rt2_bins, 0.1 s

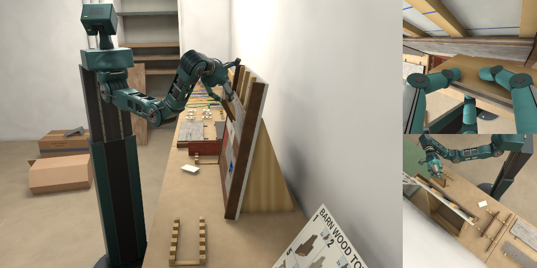R 497 308 1342, -23 56 -79, 46 -66 -60, 27, tips 0 -24 153, 21 12 152, -15 9 158. Base. Camera 1419 -310 1589, -82 46 -34, 49 87 -2

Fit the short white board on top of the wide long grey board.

0 126 136 131 130 125 135 233 128 128 128 128 128 128 128 128 128 128 128 128
